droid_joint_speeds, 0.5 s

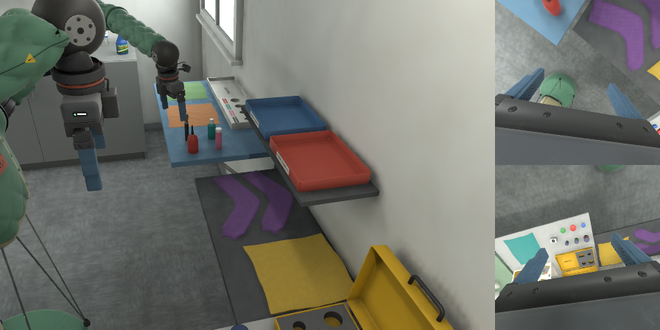R joints 19 116 13 107 126 -110 24, 472 -580 1423, 1 1 -100, 3 100 1, 110. L joints 123 47 -111 118 107 -84 90, 667 180 1144, 7 3 -100, 41 -91 0, 110. Torso joints 640. Base. Camera 542 -1168 1767, 24 81 -53, 96 -27 4

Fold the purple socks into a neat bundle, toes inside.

[0.20, -0.18, -0.22, 0.05, -0.13, 0.03, 0.18, 0.00, 0.00, 0.00, 0.00, 0.00, 0.00, 0.00, 0.00, 0.00, 0.000, 0.000, 0.000, 0.000]
